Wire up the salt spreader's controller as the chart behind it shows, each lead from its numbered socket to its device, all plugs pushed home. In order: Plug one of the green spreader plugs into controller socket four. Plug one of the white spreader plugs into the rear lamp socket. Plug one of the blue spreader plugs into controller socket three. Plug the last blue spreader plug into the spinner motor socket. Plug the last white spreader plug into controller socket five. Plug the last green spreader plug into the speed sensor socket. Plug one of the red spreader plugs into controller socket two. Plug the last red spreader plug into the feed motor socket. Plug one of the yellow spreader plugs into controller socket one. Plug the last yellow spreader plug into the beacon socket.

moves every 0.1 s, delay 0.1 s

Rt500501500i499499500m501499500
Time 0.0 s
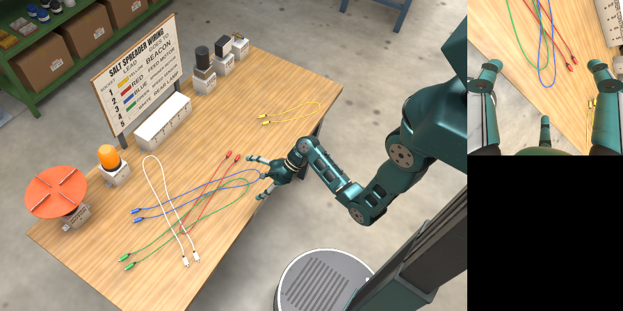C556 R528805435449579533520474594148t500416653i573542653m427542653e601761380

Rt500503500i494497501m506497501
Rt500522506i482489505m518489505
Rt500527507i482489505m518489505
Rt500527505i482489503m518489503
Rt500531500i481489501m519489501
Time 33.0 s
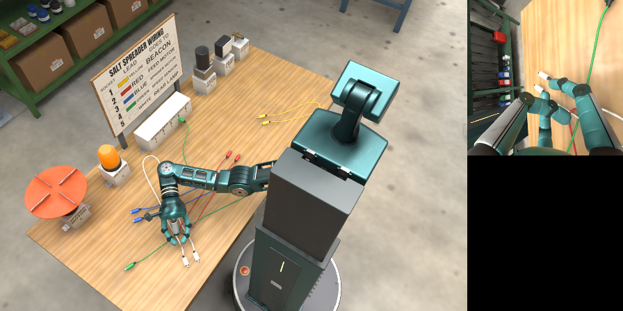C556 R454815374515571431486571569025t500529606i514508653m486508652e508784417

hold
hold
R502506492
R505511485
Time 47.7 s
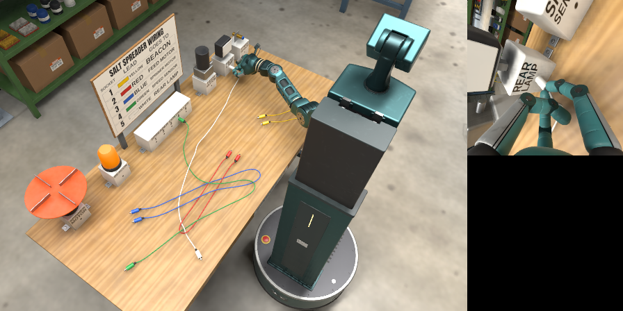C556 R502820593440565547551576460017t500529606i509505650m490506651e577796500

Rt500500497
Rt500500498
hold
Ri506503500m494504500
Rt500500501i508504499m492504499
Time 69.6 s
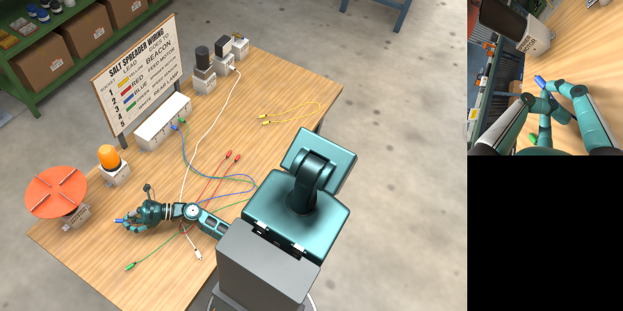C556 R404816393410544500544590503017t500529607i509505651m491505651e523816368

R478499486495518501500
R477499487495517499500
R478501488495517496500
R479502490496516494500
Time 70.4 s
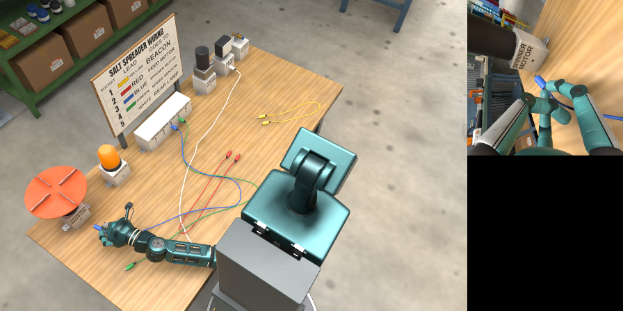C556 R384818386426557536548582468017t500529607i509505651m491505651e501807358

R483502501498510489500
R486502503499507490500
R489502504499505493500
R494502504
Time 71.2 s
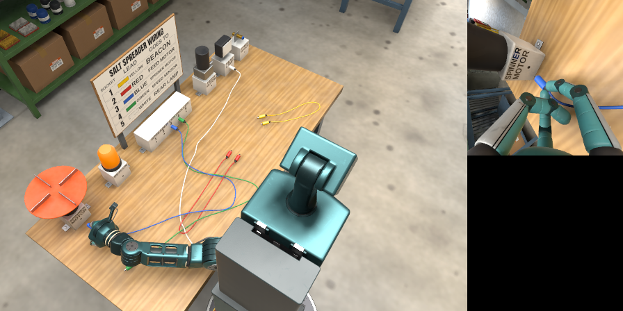C556 R378820387441568543555573460017t500529607i509505651m491505651e487797357

R489502509501500501500
R488501509
R491501506
R494499504
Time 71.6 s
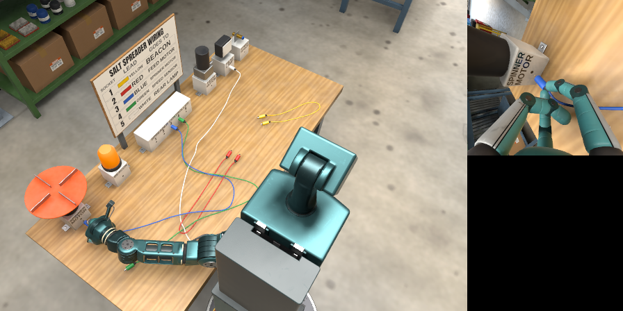C556 R373821391440567544554574460017t500529607i509505651m491505651e483793358

R496499503
R496500503
R496500503
R495499503
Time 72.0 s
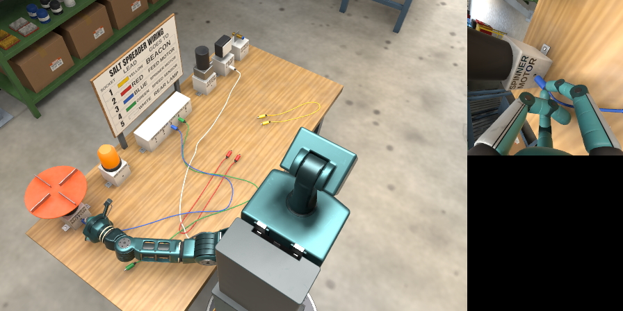C556 R372821392440567544554574460017t500529607i509505651m491505651e482792359

R495498503
R494499504
R493499506
R492499507
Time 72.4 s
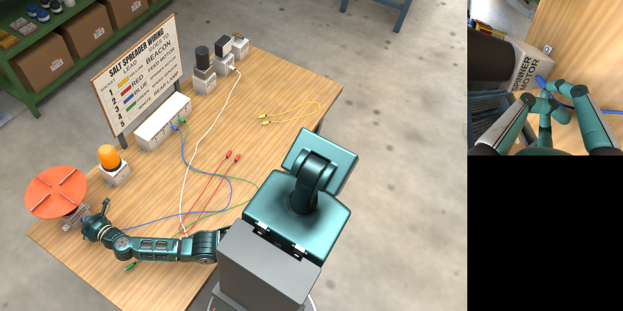C556 R370820393440567544554574460017t500529607i509505651m491505650e479789359

R492499507
R493499506
R495499504
R498498502
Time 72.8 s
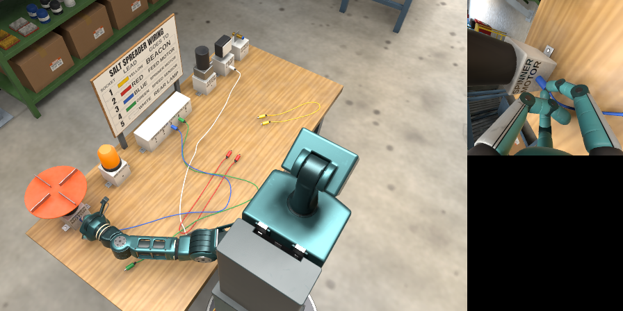C556 R369820393441568544555574460018t500529607i509505650m491505650e478787360

R501499500
R502500499
R502500499
R502500499
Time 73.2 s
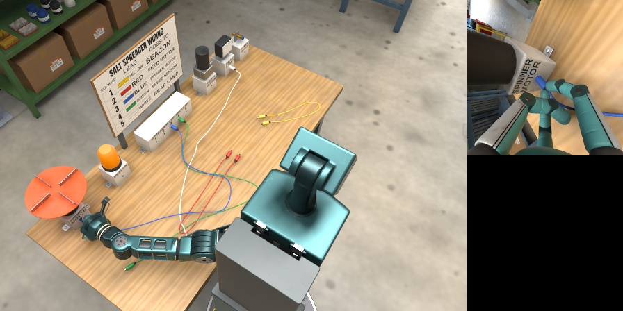C556 R369820393440567544554574460017t500529607i509505651m491505651e479789359

hold
Rt500500497
Rt500500498
Ri506503500m494504500
Ri508504499m492504499
Rt500500501
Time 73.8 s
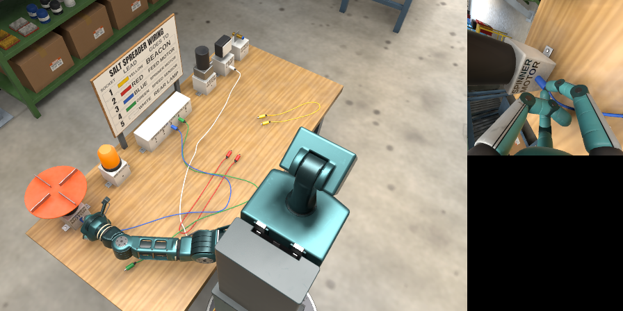C556 R370820393440567544554574460020t500529604i511506650m488507650e480789359

Rt500500502i505503501m495503501
Ri500500502m500500502
Ri498499502m502499502
Rt500500498m503498501
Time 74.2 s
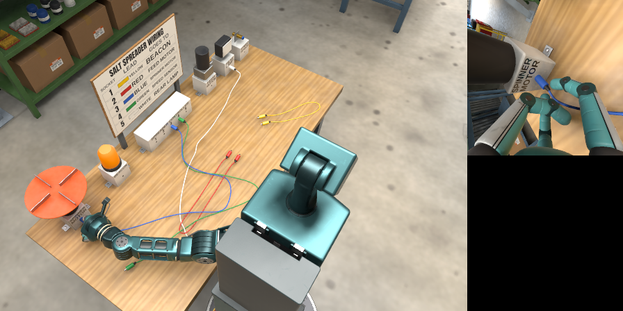C556 R370820393440567544554574460029t500529606i517510651m483510651e480789359

Ri498499501
hold
hold
R501494499
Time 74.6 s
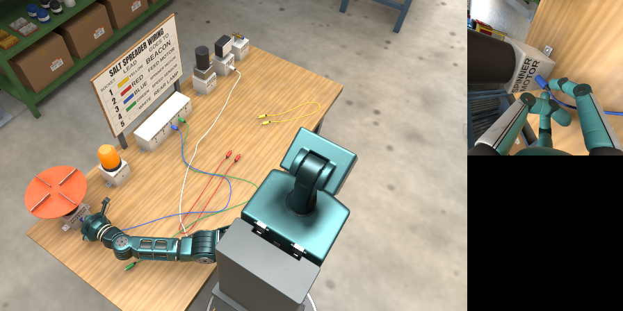C556 R370820393440567544554574460025t500529604i514508653m486508652e480789359

R503488498t500500501
R507483495
R511480492500500501500t500500502
R513484490500498503500
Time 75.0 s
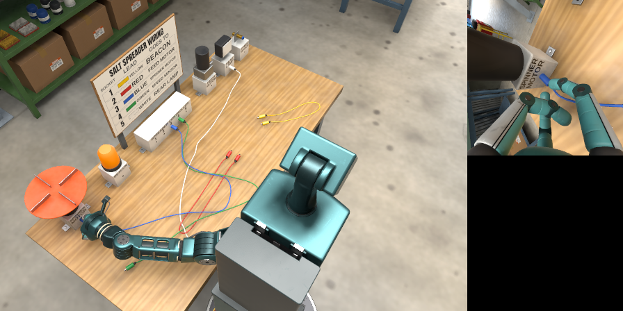C556 R372815391440567544554574460025t500530605i514508653m486508652e481791359

R514491489501496506500
R513497488502493508500
R513499487503490509500
R513499485504488509500
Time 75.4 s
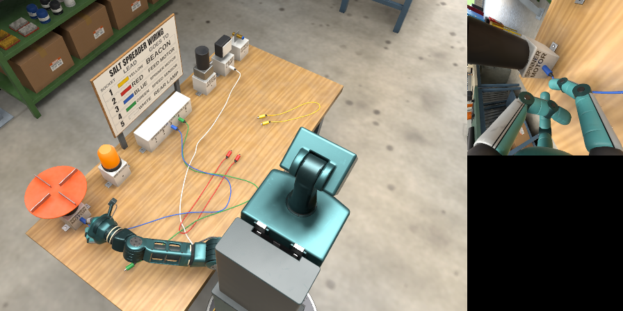C556 R377811386431560540550580466025t500530606i514508653m486508652e490799358

R514499484505486508500
R515500483505485507500
R515500483505485507500
R515501483505485506500
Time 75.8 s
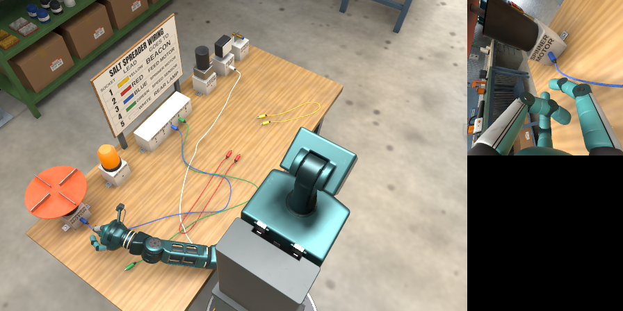C556 R383810379417549528546587482025t500529607i514508653m486508652e502808358

R514501483505485505500
R512500484504487504500
R510499488503489504500
R509499489503490504500
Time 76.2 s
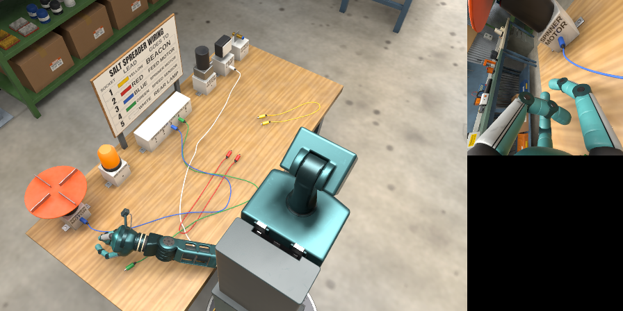C556 R388810371410542513542591497025t500530606i514508653m486508652e512813359

R511501486504488503500
R514502483505486502500
R515501482506485502500
R514501481506484502500
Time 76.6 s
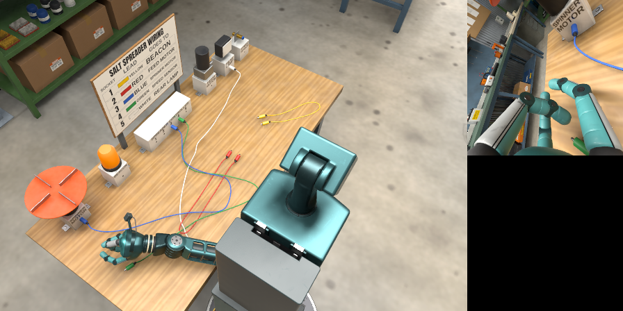C556 R393810364407537499537592510025t500530606i514508653m486508652e518815360

R514500481505484502500
R514500482505484502500
R514501482506483501500
R513501482506483501500
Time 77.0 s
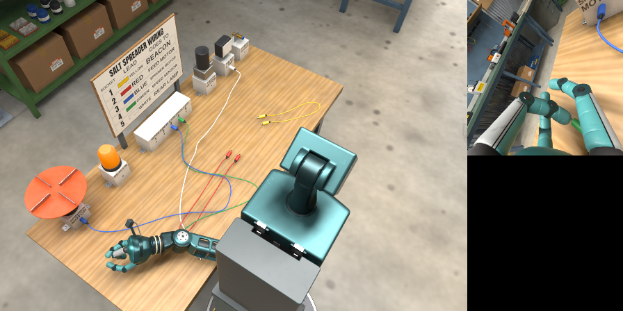C556 R400811354409536478529591528025t500529607i514508653m486508652e522817362

R513501482506484501500
R512501482506484501500
R512501483506484500500
R511501484506484500500
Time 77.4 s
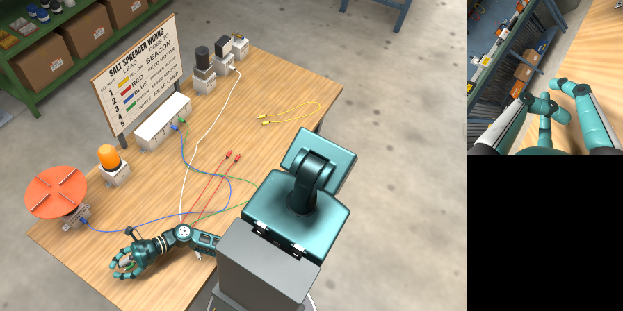C556 R406811346416538460519588543025t500530606i514508653m486508652e521816363

R511501484507484500500
R511501484507484499500
R510500485507484499500
R510501486507484499500
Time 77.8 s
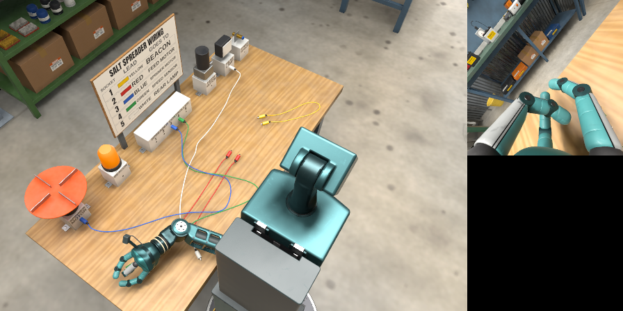C556 R410812339426542448510584553025t500529607i514508653m486508652e518815364

R509500486507484498500
R509501486507484498500
R509501486507484498500
R508501487507485498500
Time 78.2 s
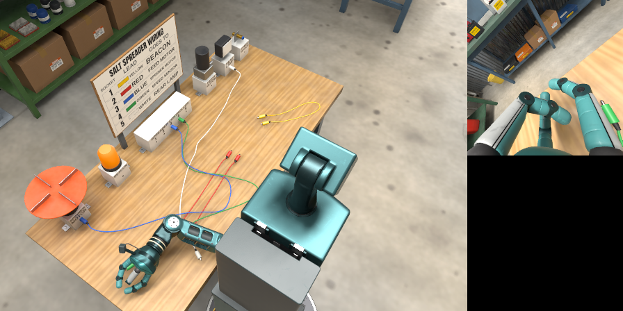C556 R415812333441550437498578563025t500530606i514508653m486508652e512813366

R508500488507485498500
R508500488507484497500
R507500489507484496500
R506501489507485496500
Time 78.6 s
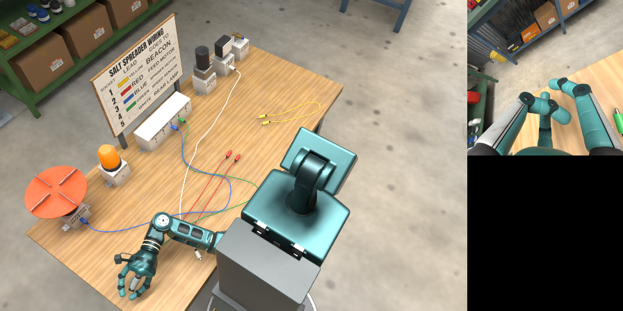C556 R419813328458558431485571569025t500529607i514508653m486508652e504809367

R505501490506485495500
R505501490506485494500
R504501491506485493500
R503501492505486491500
